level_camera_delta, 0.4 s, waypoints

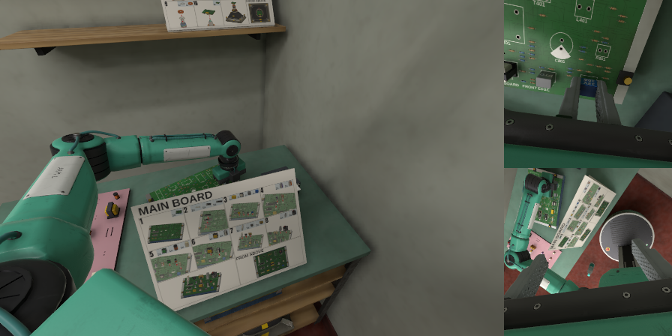R 118 -57 308, -13 98 15, 86 19 -48, 110. L -80 606 587, 0 100 0, 81 0 59, 20. Base. Camera 1442, 0 65 76, 100 0 0

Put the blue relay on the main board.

R500500500 L500508500500500500490 B500500500
